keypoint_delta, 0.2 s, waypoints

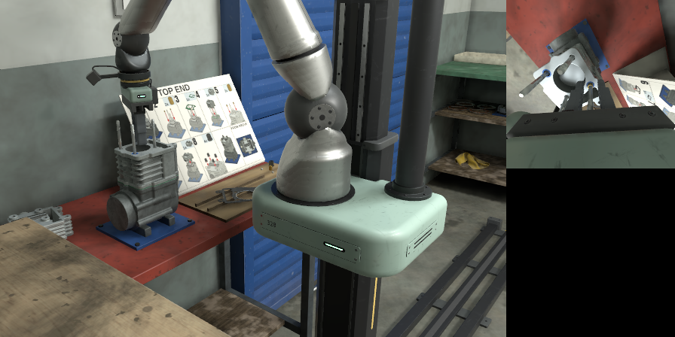R -261 326 1090, 0 100 0, -41 0 91, 24. Base. Camera 1273, 0 35 94, 100 1 0

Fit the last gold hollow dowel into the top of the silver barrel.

R504496502500500499500500499 B500500500
